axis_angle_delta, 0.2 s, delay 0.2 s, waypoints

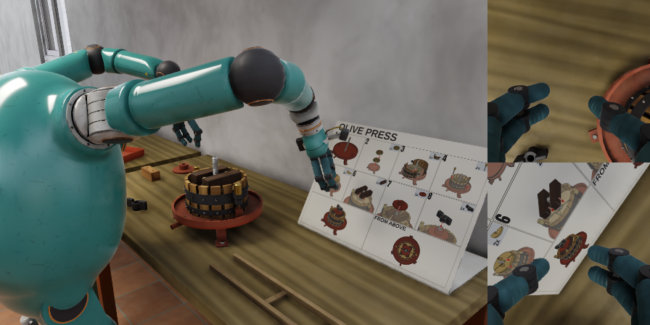R 460 -504 974, 35 -20 -91, -89 -37 -26, 37, tips 0 -28 145, 12 26 147, -12 27 147. L 463 -4 1006, 29 -2 -96, -14 -99 -2, 38, tips 0 28 145, 12 -26 147, -12 -27 147. Base. Camera -457 -961 1338, 74 60 -30, 62 -78 -3

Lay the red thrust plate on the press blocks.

right position: -0.1 0.0 0.1; gripper: 3.7; thumb: 0.0 0.1 0.0; index: 0.0 -0.1 0.0
left position: 7.7 11.2 -5.0; rotation: -0.06 0.23 -0.97 1.1; gripper: 3.8; thumb: 0.0 -0.1 0.0; index: 0.0 0.0 0.0; middle: 0.0 0.0 0.0
